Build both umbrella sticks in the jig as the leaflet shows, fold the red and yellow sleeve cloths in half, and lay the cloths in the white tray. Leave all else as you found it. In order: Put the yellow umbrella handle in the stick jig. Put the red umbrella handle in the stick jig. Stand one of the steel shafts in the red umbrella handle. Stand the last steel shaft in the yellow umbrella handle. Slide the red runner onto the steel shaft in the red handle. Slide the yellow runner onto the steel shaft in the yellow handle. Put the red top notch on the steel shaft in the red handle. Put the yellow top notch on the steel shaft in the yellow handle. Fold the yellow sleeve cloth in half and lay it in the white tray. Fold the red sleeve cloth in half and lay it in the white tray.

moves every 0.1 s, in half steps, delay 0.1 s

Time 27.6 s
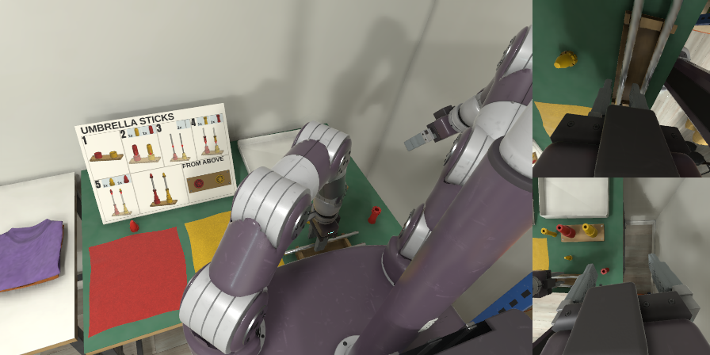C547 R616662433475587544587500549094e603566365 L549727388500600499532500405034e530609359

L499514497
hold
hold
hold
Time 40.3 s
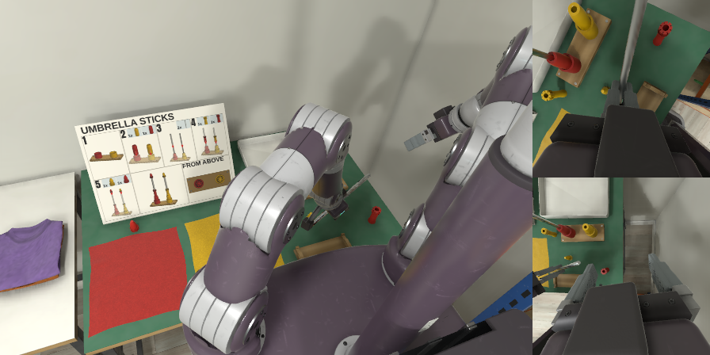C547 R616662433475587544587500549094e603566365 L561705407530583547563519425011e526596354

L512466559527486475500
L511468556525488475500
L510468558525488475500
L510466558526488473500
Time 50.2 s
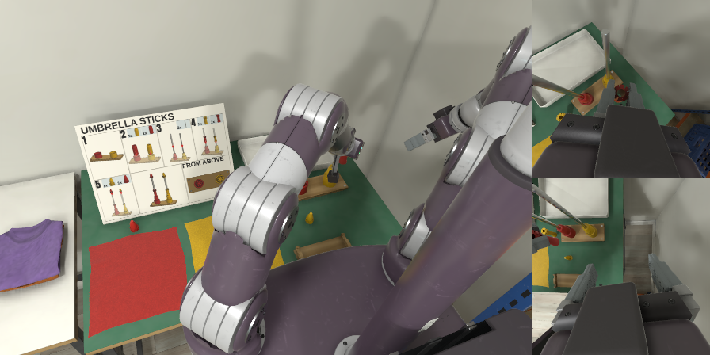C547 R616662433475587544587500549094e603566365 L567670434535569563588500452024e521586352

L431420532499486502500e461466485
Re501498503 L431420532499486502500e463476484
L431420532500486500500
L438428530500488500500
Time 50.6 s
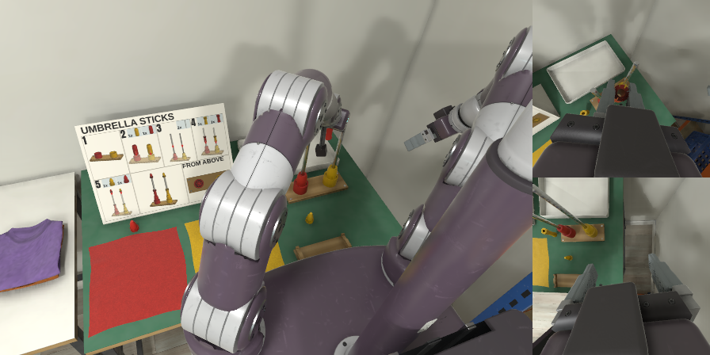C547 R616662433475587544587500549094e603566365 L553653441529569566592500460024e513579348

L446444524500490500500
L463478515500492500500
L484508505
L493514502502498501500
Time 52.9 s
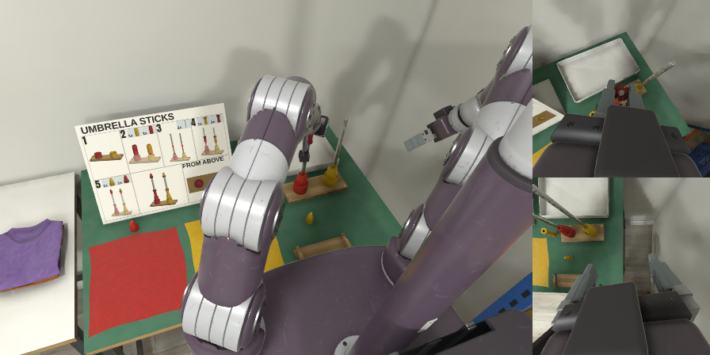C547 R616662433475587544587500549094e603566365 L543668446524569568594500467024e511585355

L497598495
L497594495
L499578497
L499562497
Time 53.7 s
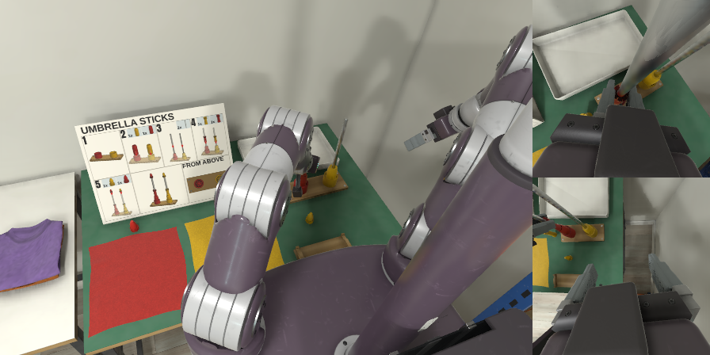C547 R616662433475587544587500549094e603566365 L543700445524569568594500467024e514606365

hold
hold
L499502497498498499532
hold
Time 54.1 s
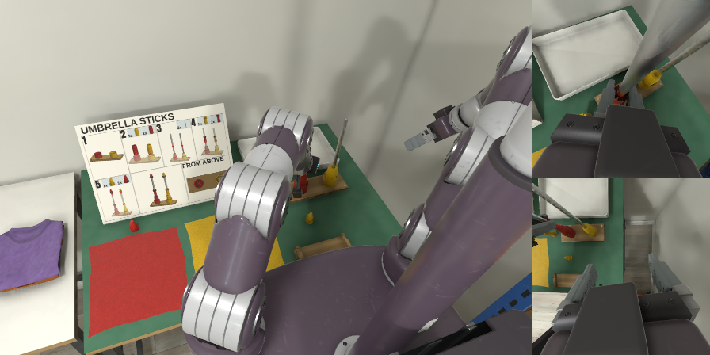C547 R616662433475587544587500549094e603566365 L543700445524569568594500467024e514606365

L499502497500500500500
hold
R506490494504502501500 L494492485
R518478489509506503500 L487484462502500501500
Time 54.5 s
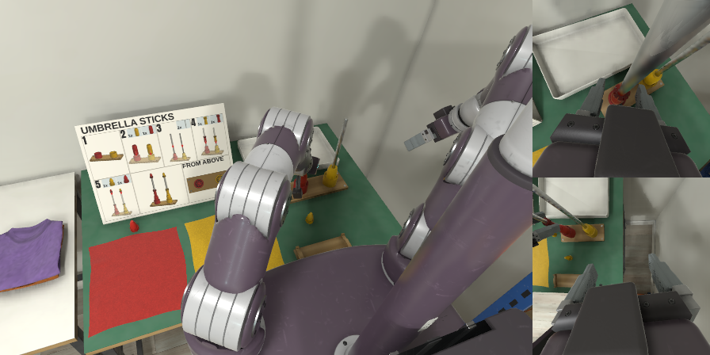C547 R617662433475586544587500549094e603566365 L543701445524569568594500467056e514606365

R533464483515510507500 L474486445
R547452480518514508500 L459498438500496500500
R551448479520514509500 L442518445500492500500
R551450481520514509500 L424538456500488500500
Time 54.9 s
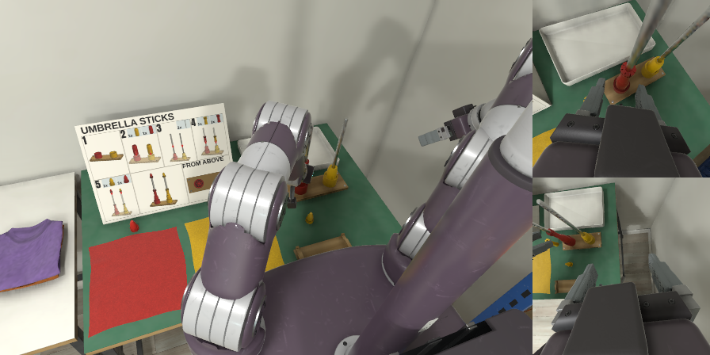C547 R625654430475579556591500541094e604564359 L536700434522569569595500469056e512600362

R542458487516512508500 L419548465498486499500
R528470490513510504500 L425548471498484499500
R517482493508506502500 L446542486500488500500
R508492494504502501500 L473536504
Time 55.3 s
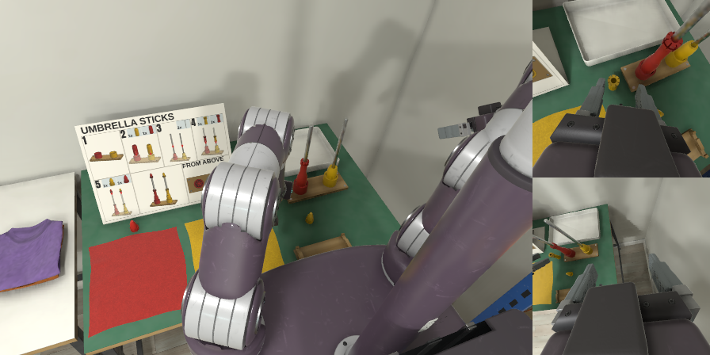C547 R633646427477571566594500534094e606563353 L521710428516569570598499479056e506604363

L492524512499498502500
R499498497
hold
hold
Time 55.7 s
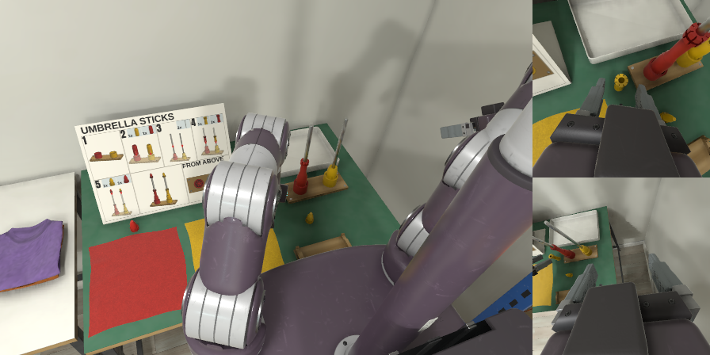C547 R634646427476571567594500533094e606563353 L519714430514570570598500480056e505609365

L499498497
hold
L500500500
L501510509
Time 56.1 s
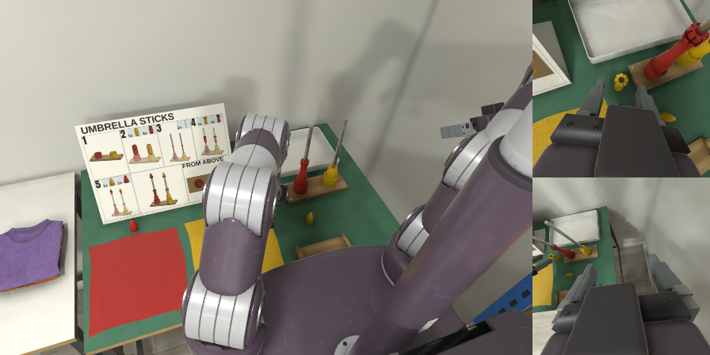C547 R634646427476571567594500533094e606563353 L519714430514570570598500480056e505609365

L502520520
L503524524
L503522522
L505520518
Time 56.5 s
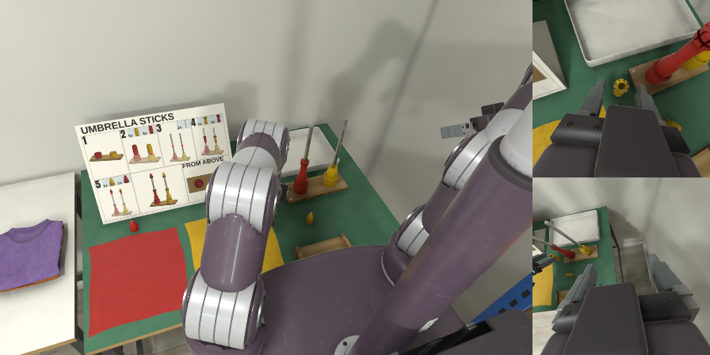C547 R634646427476571567594500533094e606563353 L520719434514570570598500480056e505614367

L503516516
hold
L500500500
L499498497
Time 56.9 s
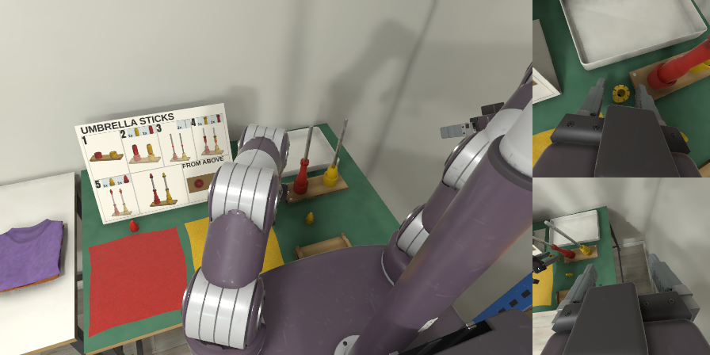C547 R634646427476571567594500533094e606563353 L520722437514570570598500480056e505618369

hold
L499498497501500498460
L499498497501500498460
L499498497500500500460
L499498497500500500475
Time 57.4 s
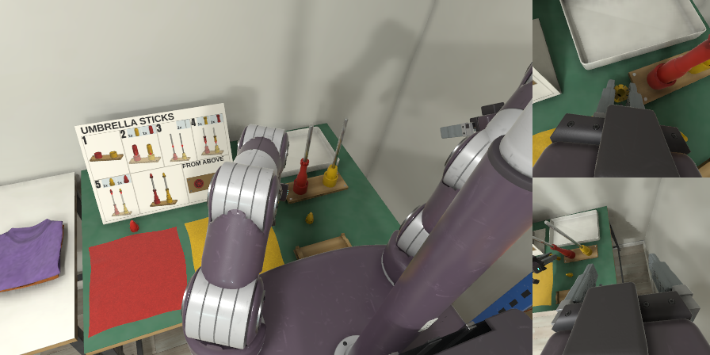C547 R634646427476571567594500533094e606563353 L520722437515569570598500480025e505618369

L501494498
L501474498
L504452495
L515438486499504502500
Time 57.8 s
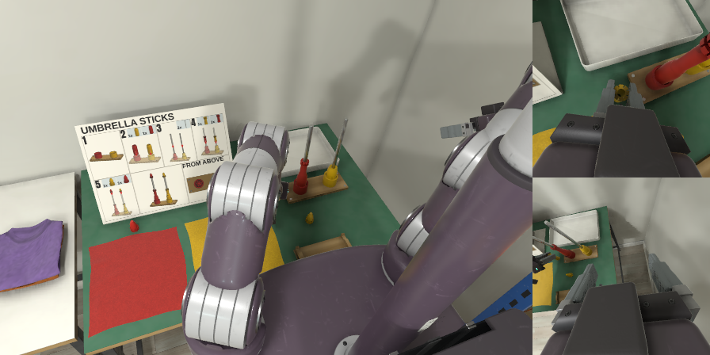C547 R633646427476571567594500533094e606563353 L520718437515569571598500480025e505617368

L532434475499508502500
L549434461500512500500
L561432455501516498500
L566426461501516498500
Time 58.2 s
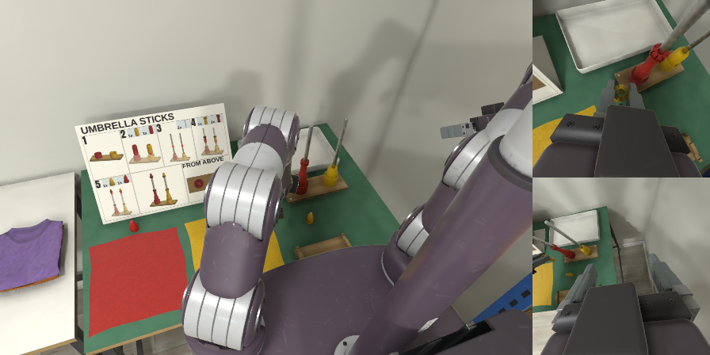C547 R634646427476571567594500533094e606563353 L528705431519570569596500474025e508604363

L567422469500516500500
L563420487500514500500
L561416507500512500500
L557416525498510499500
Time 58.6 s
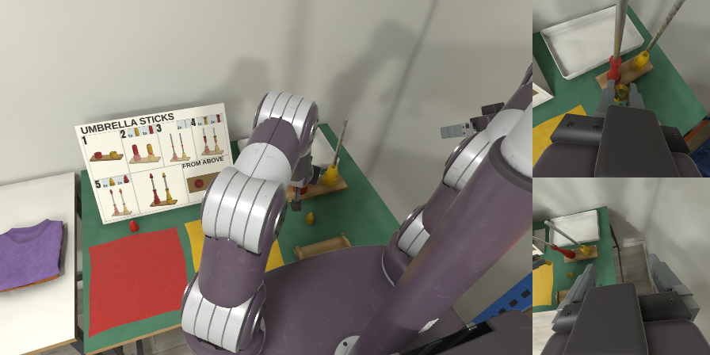C547 R634646427476571567594500533094e606563353 L542688426526569567593500464025e513590354

L553414536501508498500
L546418545501506498500
L545418549500506500500
L546420551
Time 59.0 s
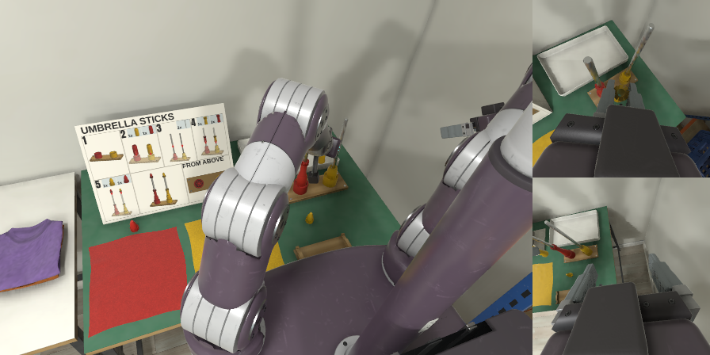C547 R634646427476571567594500533094e606563353 L554670435530569566591500459025e514583351

L544420550501504498500
L543420550e511506510
Re501498503 L543420550502504501500e515516513
L537428546
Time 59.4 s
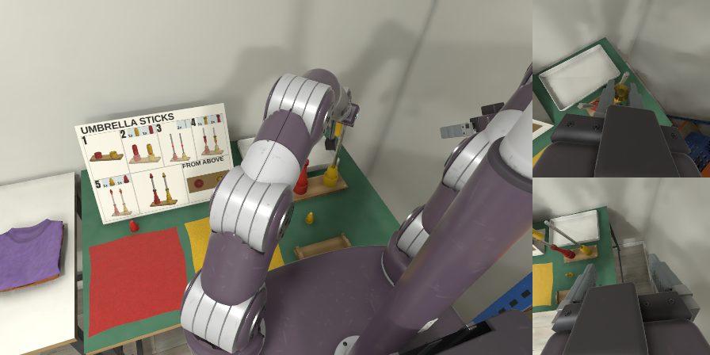C547 R634646427476571567594500533094e606563353 L563654446531570564590500456025e517583353

L533442540503502499500
L522480524
L509508511
L501512503
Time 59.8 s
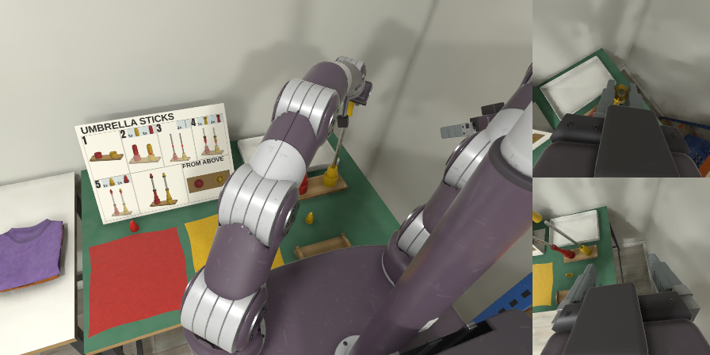C547 R634646427476571567594500533094e606562353 L570646454532570564589500455025e520587357

L499504497
hold
hold
hold
hold
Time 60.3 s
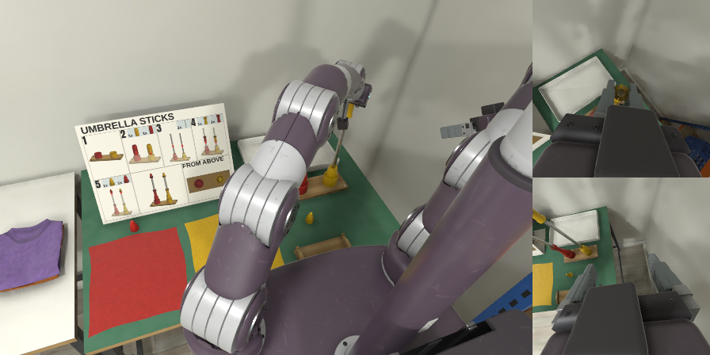C547 R634646427476571567594500533094e606562353 L570647454532569565589500455025e520588357

L498508499
L496520499
L496524499
L499520497
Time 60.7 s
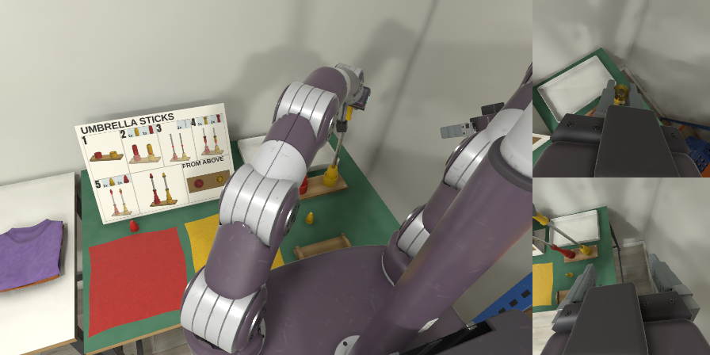C547 R634646427476571567594500533094e606562353 L570650454532569565589500455025e520589358

L499510497
hold
hold
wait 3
L497496495
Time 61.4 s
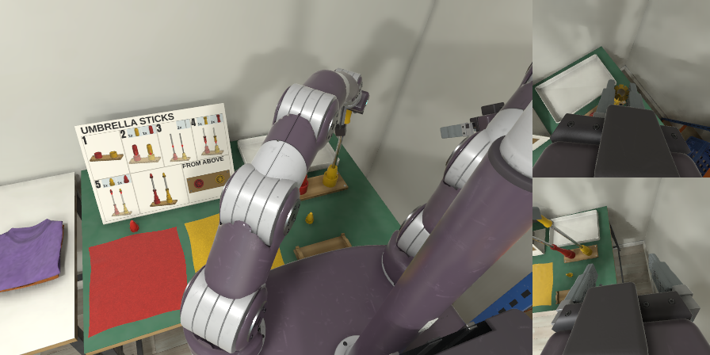C547 R634646427476571567594500533094e606562353 L570652454532569565589500455025e521590358

hold
hold
L499498497
hold
L499512497
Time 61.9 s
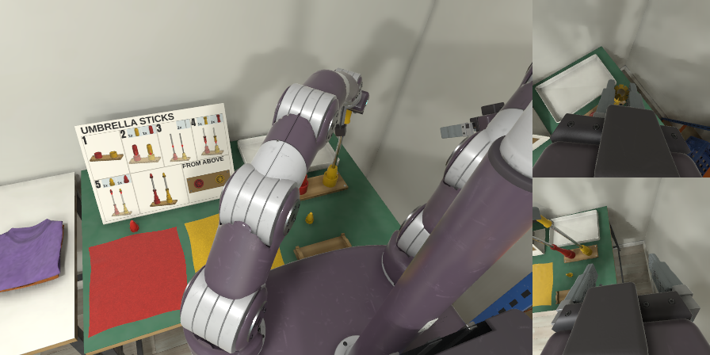C547 R634646427476571567594500533094e606562353 L570652454532569565589500455025e521590358

L499540497
L499568497
L499586497
L499594497
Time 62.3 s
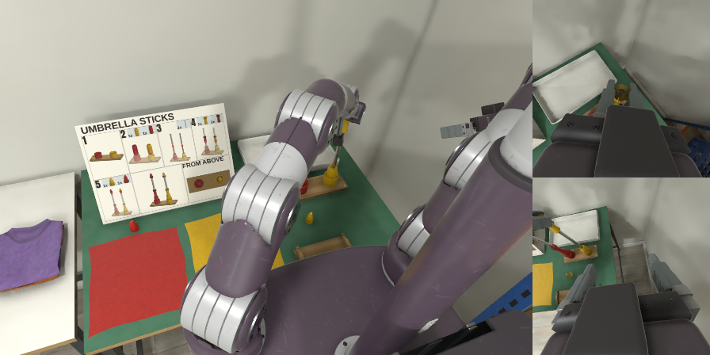C547 R634646427476571567594500533094e606562353 L570663454532569564589500455025e521594360

L497598497
L497598497
L497596495
L497588495
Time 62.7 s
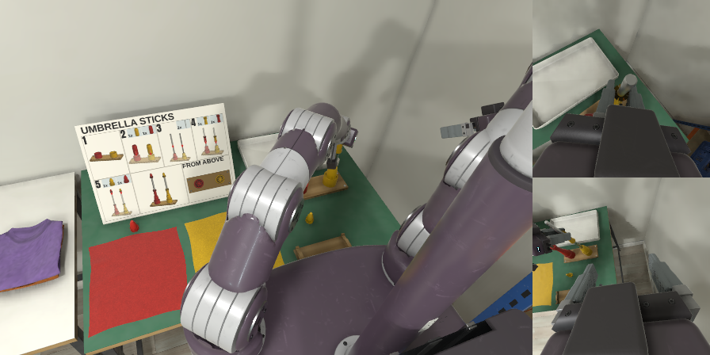C547 R634646427476571567594500533094e606562353 L570684454532569564589500455025e524606364

L497572497
L499550497
L499532497
L499518497
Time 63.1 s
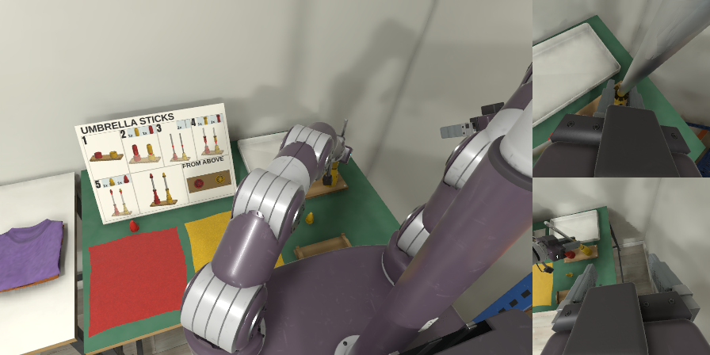C547 R634646427476571567594500533094e606562353 L570699454532569564589500455025e525617367

hold
L497504497
hold
R498498499
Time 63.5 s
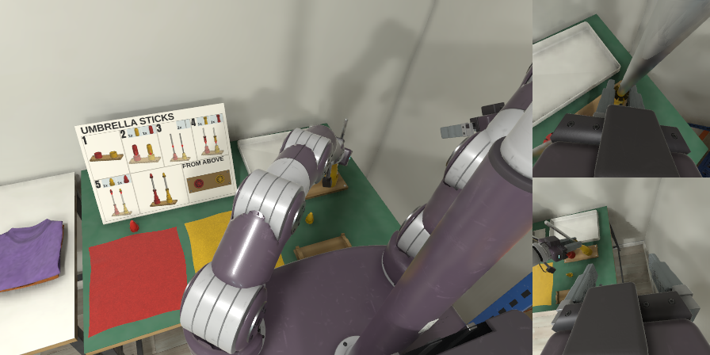C547 R633646427476571567594500533094e606562353 L570700454533569565589500455025e525619367

hold
L497504497497500501525
hold
hold
hold
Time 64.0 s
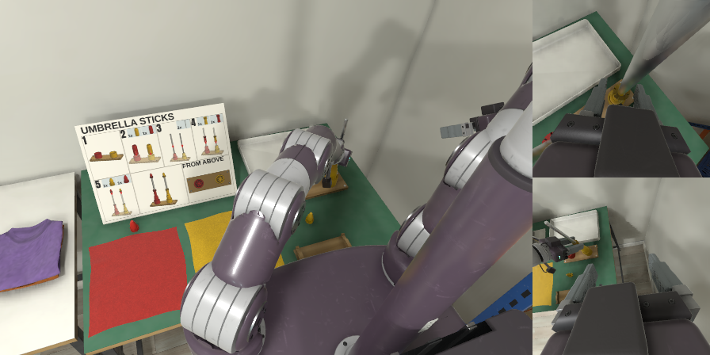C547 R633646427476571567594500533094e606563353 L570701454532570564589500455050e525620367

L492490485503500499500e494492492
L483482463e492468479
Re503500503 L471482442e489444477
Re503502503 L464488429e489440475
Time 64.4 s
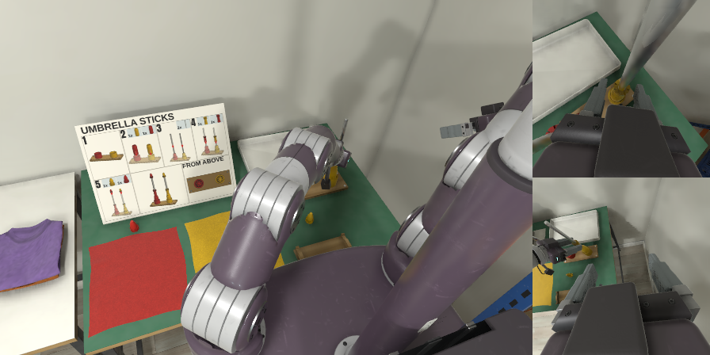C547 R633646427476571567594500534094e606563353 L568699451533569565589500455050e524616365

Re502506501 L456502422e485452474
L445512419500498500500
L428518426497494501500
L412516440497488501500
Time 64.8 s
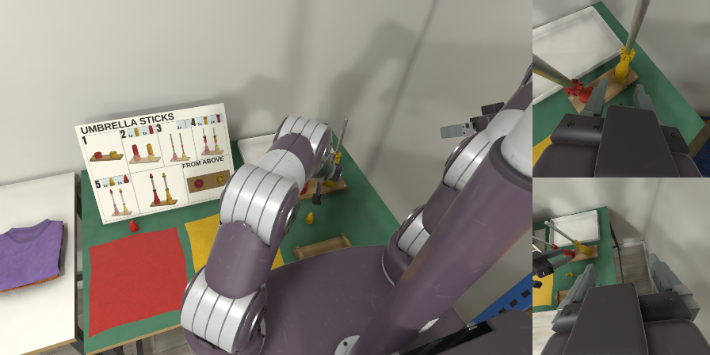C547 R634646427476570567594500534094e606563353 L559699435532568565590500456050e520605359

L402514453496484501500
L394512463495482503500
L390512468495480503500
L390510470495478503500
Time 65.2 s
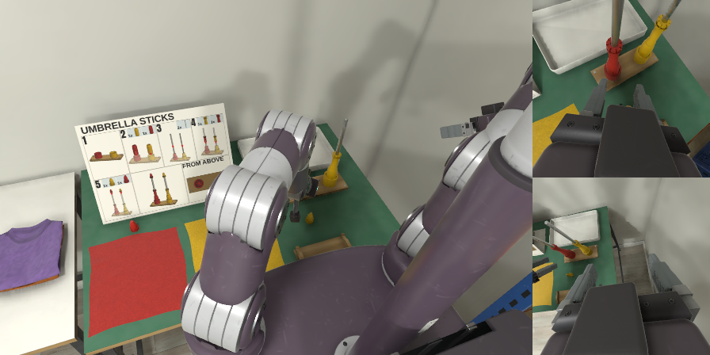C547 R633646427476571567594500534094e606563353 L539702425525570567594500465050e512600356

L389510472495476503500
L389508474495476503500
L387510471495474503500
L389510472496474501500
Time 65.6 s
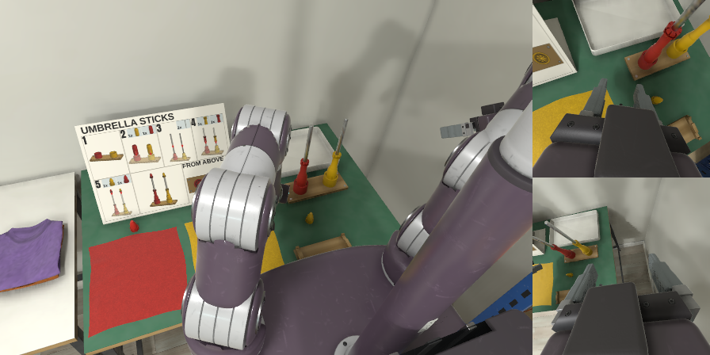C547 R633646427476571567594500534094e606563353 L515705419514573567598499481050e502598356

L389510472496472501500
L387508471495472503500
L387508471495470503500
L387510471496470501500
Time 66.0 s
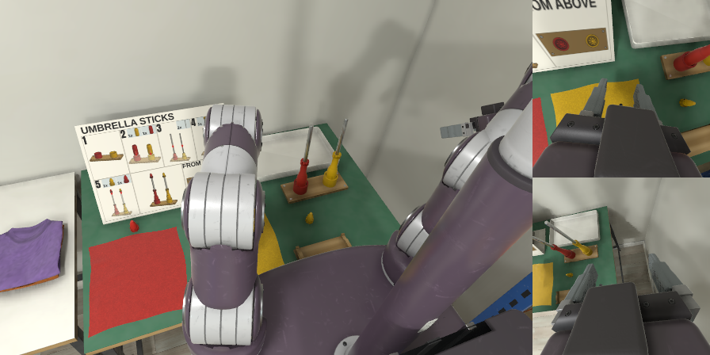C547 R633646427476571567594500534094e606563353 L492707414501575566600499500050e491597355

L387510471496470501500
L388508469496470501500
L388508469496468501500
L388508469496468501500
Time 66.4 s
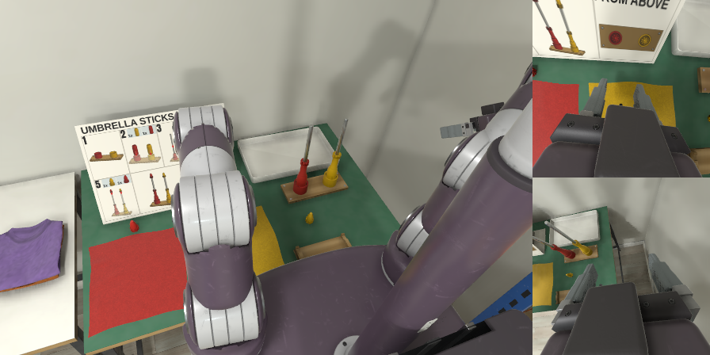C547 R633646427476571567594500534094e606563353 L468709408487577562598499521050e479598354

L390510470494470500500
L388510469494470498500
L390508470496470499500
L389508468496472499500
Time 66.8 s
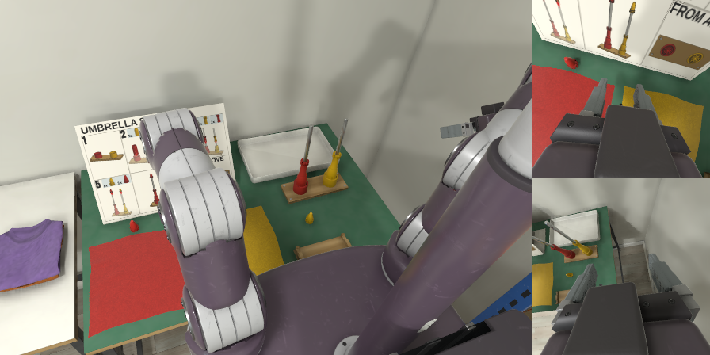C547 R633646427476571567594500534094e606563353 L445712402476580555591499542050e467599352

L396510472496474499500
L407512476496476501500
L428516487496484501500
L454522500498490499500
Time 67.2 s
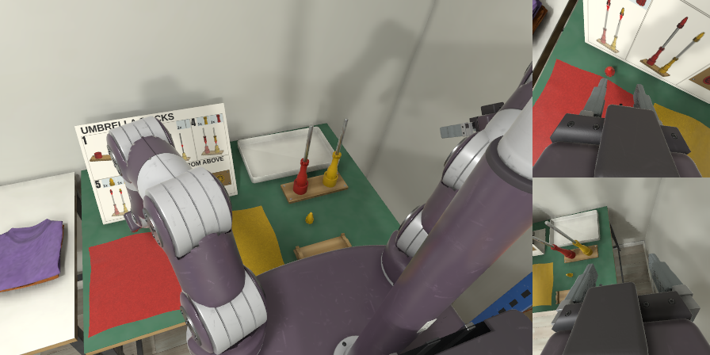C547 R633646427476571567594500534094e606563353 L423714397467582548582499558050e456602349

L477520507
hold
L498500499
hold
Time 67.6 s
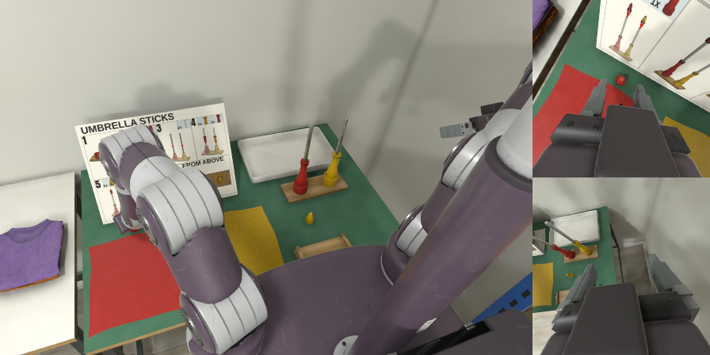C547 R633646427476571567594500533094e606563353 L417718398465582545579499561050e453607350

hold
hold
hold
L501500498
hold
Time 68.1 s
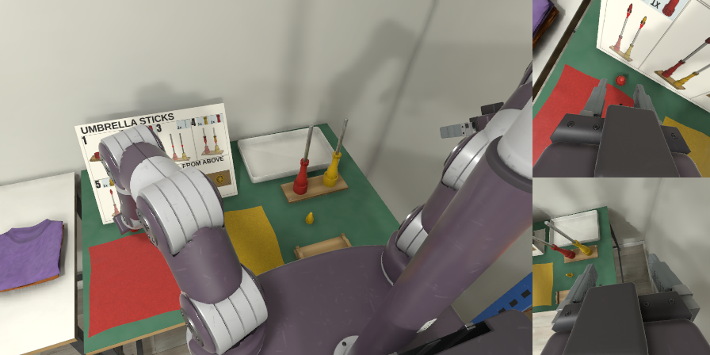C547 R633646427476571567594500533094e606563353 L417718398465582545579500561050e453607350

hold
hold
L492512510
L485524520
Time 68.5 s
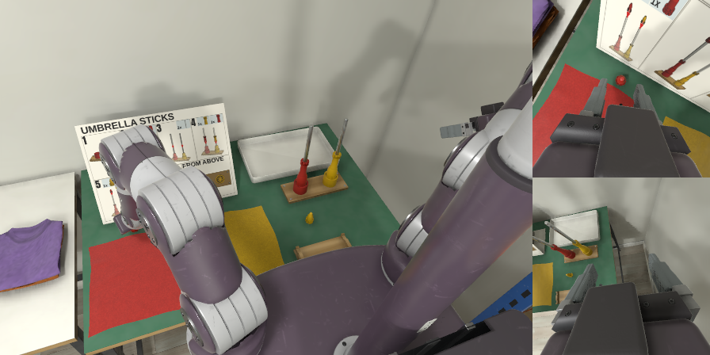C547 R633646427476571567594500533094e606563353 L417719398465582545579500561050e453607350

L484530522
L485530520
L487526515
L490520511
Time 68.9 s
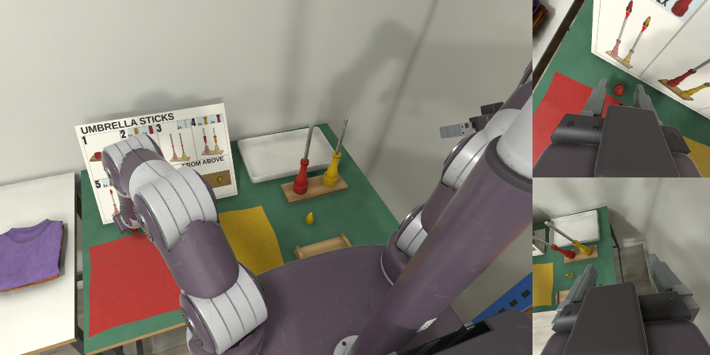C547 R633646427476571567594500533094e606563353 L413725403465582545579500561050e451614353

L496510505
hold
hold
hold
L498500499500500500460
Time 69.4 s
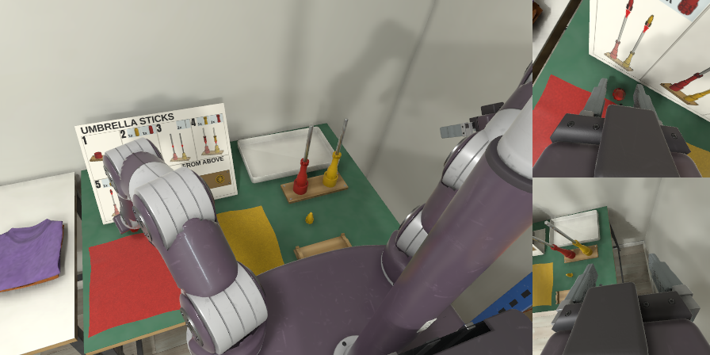C547 R633646427476571567594500533094e606563353 L412728404465582545579500561050e450618354

L498500499500500500460
L501498498500500500460
L501498496500500500483
L501494498
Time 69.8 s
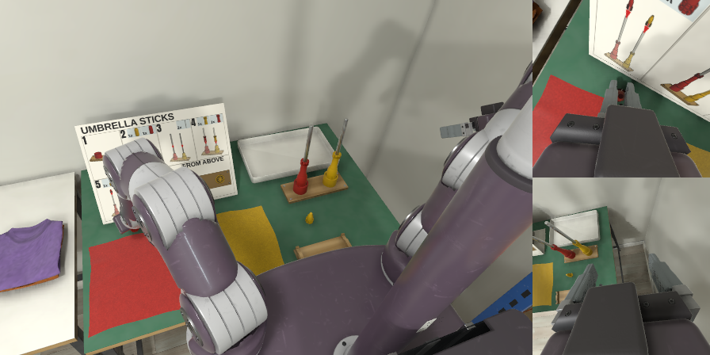C547 R633646427476571567594500533094e606563353 L412728404465582545579500561017e450618354

L502472501
L508448502500502500500
L529438507500508500500
L554440516500512500500
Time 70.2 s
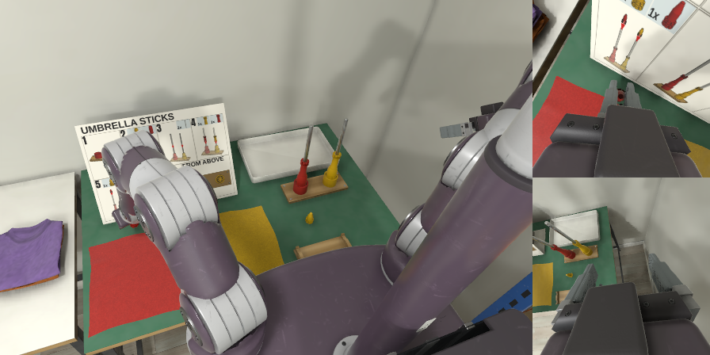C547 R633646427476571567594500533094e606563353 L414720405466582546580500560017e451613353

L576444525500516500500
L589448529500522500500
L595448531501524498500
L597446532501524498500
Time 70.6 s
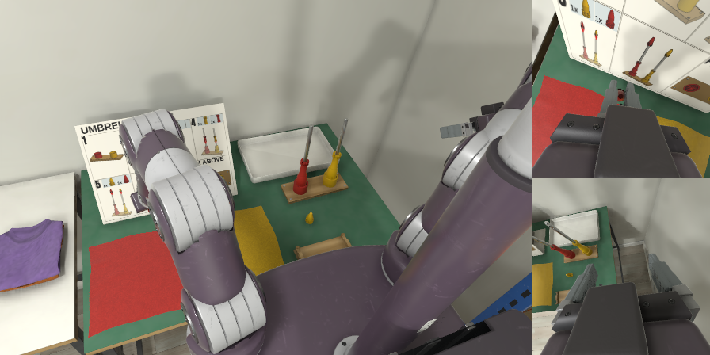C547 R633646427476571567594500533094e606563353 L430709410471582550587501549017e461601353

L597446532501524498500
L597446532501524498500
L599446532501524498500
L599446531500526500500
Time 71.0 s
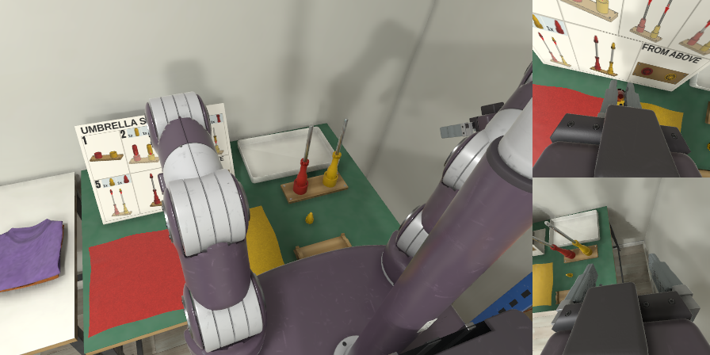C547 R633646427476571567594500533094e606563353 L451697417480582554594500534017e472592352

L598446530500526500500
L598446530501524498500
L599446531501524498500
Re502500501 L601446531501524498500e544482483
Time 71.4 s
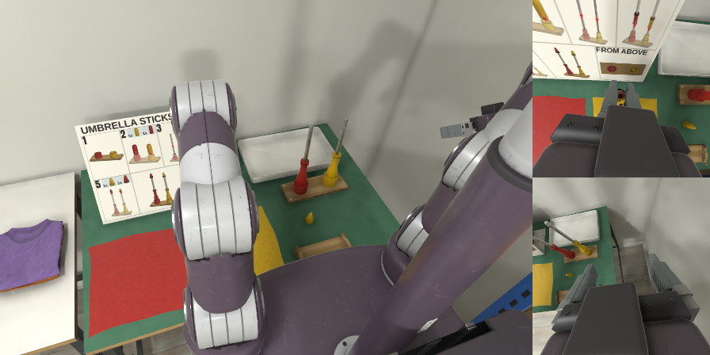C547 R633646427476571567594500533094e606563353 L472686423490582556599500517017e482584350

L601444531501524498500e543488478
Re499498502 L602444529500524500500
L602446529500522500500
L603444532500522500500
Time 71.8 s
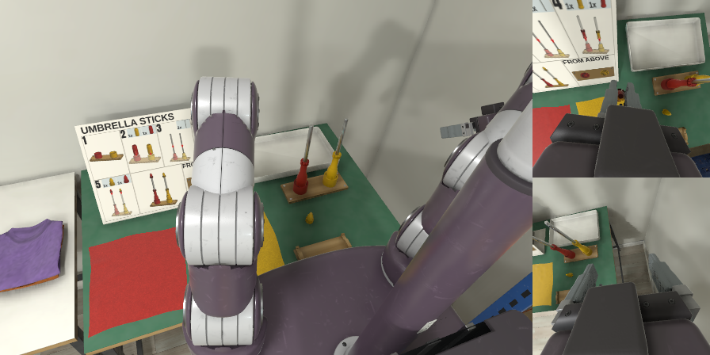C547 R633645427476571567594500533094e606563353 L492675430500582557600500500017e491580347

L602448529501522498500
L600446529501520498500
L598444528501520498500
L598444528501520498500
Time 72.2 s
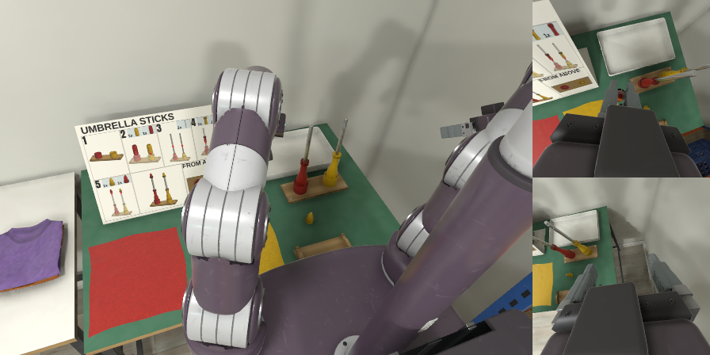C547 R633646427476571567594500533094e606563353 L514664437508582557599500485017e498577347

L598446528501520498500
L596446527501518498500
L589452525503516499500
L575464521502514501500
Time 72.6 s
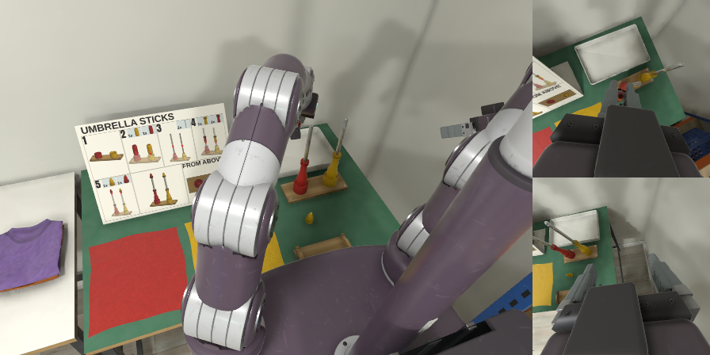C547 R633646427476571567594500533094e606563353 L534653443516582555596500473017e505577350

L548490514
L522514505501504498500
L506516500
hold
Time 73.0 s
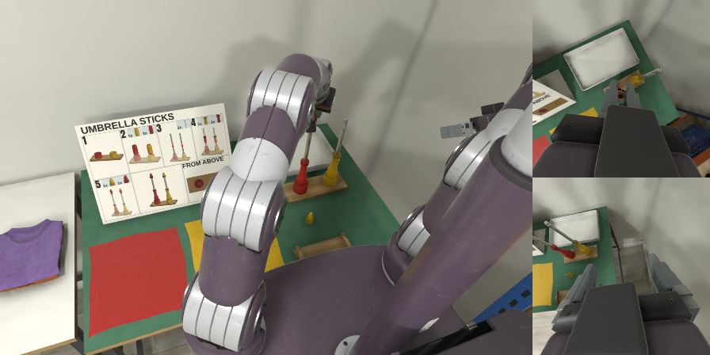C547 R634646427476571567594500533094e606563353 L543652445519582554595500467017e510580353

hold
hold
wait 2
L497498497
hold
